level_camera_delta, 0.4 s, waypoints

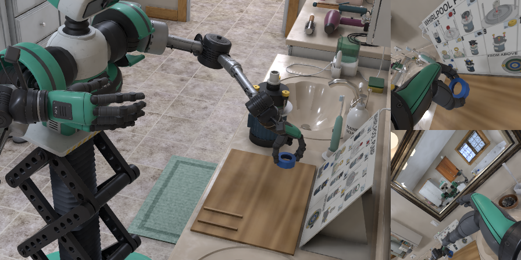R -127 492 964, 74 4 67, 67 -6 -74, 96, tips 15 -12 123, 21 106 124, 4 106 125, -13 107 122, -28 104 102. L 312 931 1412, 1 100 0, -94 1 -34, 52, tips 14 -12 124, 24 -78 125, 6 -79 125, -10 -43 56, -22 -42 51. Base. Camera 1077, 2 51 86, 100 -4 0

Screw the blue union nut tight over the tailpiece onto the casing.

R500500499 L497415628500525501486t501473495i499514498m500514497r500500500l500500500 B500500500
